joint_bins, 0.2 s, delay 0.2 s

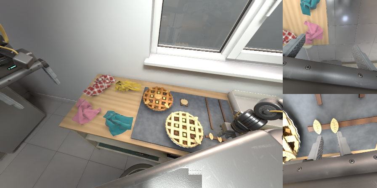R joints 65 98 -110 121 -48 -18 -50, 197 -550 88, 0 0 -100, -42 -91 0, 32. L joints 141 33 -118 119 -72 38 -143, 437 239 469, 1 0 -100, -70 71 0, 110. Torso joints 821. Base. Head -16 50. Camera 124 -21 732, 62 -18 -77, -28 -96 0

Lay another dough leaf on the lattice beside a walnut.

127 126 127 127 130 126 129 74 128 128 128 128 128 128 128 255 128 128 128 128 128 128
